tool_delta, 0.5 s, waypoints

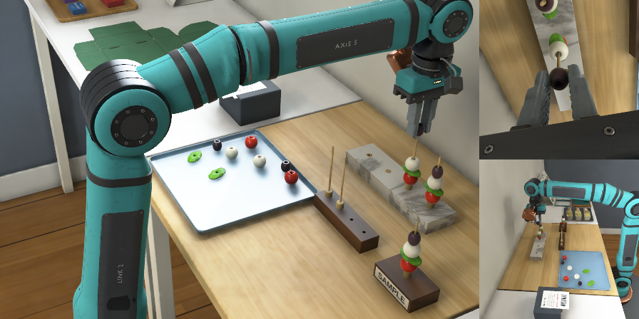R 335 661 1067, -1 100 0, -90 -1 -44, 20. Camera 834, 0 57 82, 100 0 0

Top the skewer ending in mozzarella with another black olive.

R500499516501501500497
